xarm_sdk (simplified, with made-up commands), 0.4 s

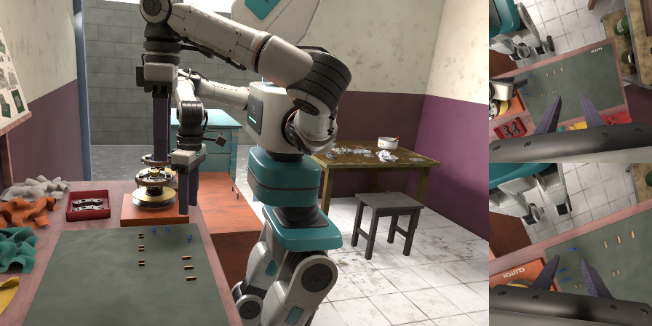R 342 129 956, 0 -1 -100, 42 91 0, 54. L 406 372 1177, 0 0 -100, 8 100 0, 44. Base. Camera 389 1071 1368, -20 -94 -29, -98 19 7
right.set_servo_cartesian([341.8, 129.4, 955.8, -179.7, 0.1, 155.2])
right.set_gripper_position(358)
left.set_servo_cartesian([406.4, 371.9, 1177.2, 179.9, 0.0, 175.2])
left.set_gripper_position(290)
base.move(0.0, 0.0, 0.0)

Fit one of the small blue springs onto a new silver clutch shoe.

right.set_servo_cartesian([336.0, 142.8, 886.2, -180.1, 0.2, 169.8])
left.set_servo_cartesian([406.5, 371.9, 1177.1, 180.0, 0.0, 175.2])
